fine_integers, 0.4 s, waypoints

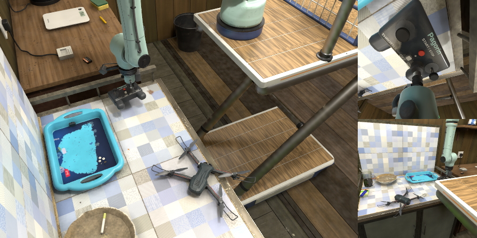R 688 -109 778, 0 0 -100, -17 -99 0, 0. Camera 872 731 1533, -28 -61 -74, -91 42 0
68824,-10851,77786,-31256,2700,29,0

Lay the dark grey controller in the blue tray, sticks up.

70727,-9791,79864,-31258,2708,-12,0
